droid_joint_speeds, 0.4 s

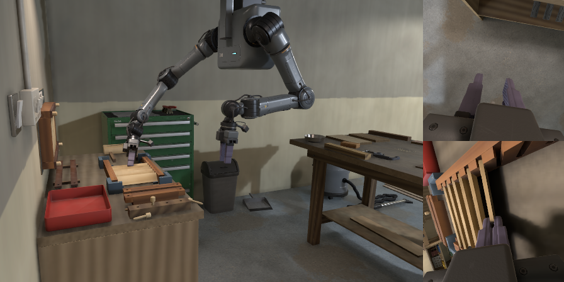R joints 48 28 -97 53 -14 21 122, 544 -113 36, 26 68 -68, -2 -70 -71, 5. L joints -39 1 6 128 -22 -82 16, 227 260 126, 11 3 -99, -4 -100 -4, 35. Torso joints 630. Base. Camera 819 1388 458, -42 -89 -20, -91 42 2

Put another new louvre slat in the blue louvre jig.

[-0.01, 0.01, 0.00, 0.02, 0.01, -0.01, -0.01, 0.79, 0.00, 0.00, 0.00, 0.00, 0.00, 0.00, 0.00, 0.63, 0.000, 0.000, 0.000, 0.000]
